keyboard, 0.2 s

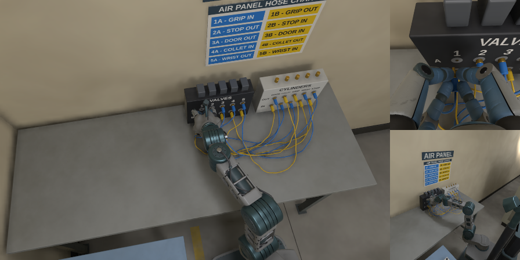R 39 1088 617, -12 68 72, 77 52 -37, 14, tips 0 -15 157, 16 0 158, 0 18 158, -18 0 158. Base. Camera 1226, 0 89 45, 100 -1 0

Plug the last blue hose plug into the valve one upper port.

> d4 f2 w6 e2 x14 ring 1 0 -1
